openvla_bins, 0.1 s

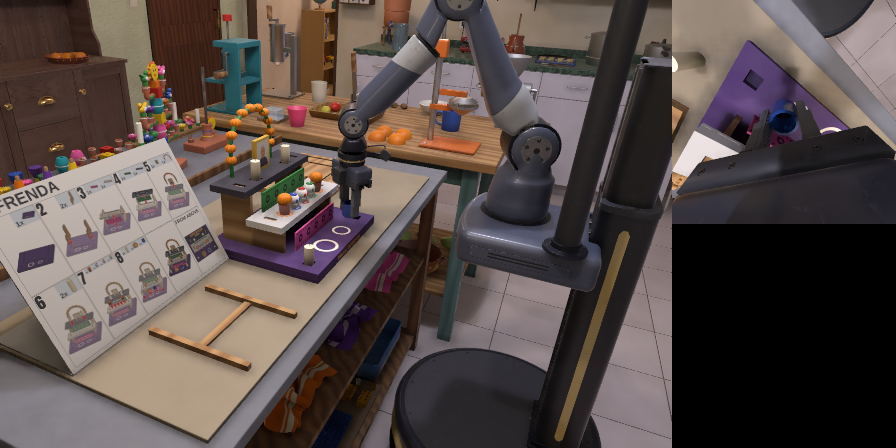R 34 -38 1256, -3 89 44, 53 39 -75, 36. Base. Camera 595, 4 -90 -44

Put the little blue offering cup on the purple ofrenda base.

124 133 124 129 125 126 69 128 128 128
